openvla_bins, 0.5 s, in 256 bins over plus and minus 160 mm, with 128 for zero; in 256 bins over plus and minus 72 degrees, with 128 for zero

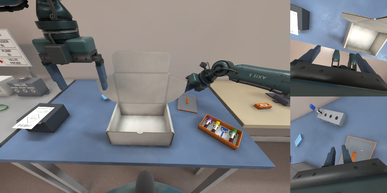R 213 -38 588, -46 35 81, 89 15 44, 21. L -178 -33 302, 0 80 61, 100 0 0, 110. Base. Head 0 37. Camera 1251, 0 -80 -60

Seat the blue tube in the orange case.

66 81 195 178 110 111 56 128 128 128 128 128 128 255 128 128 128 128 128
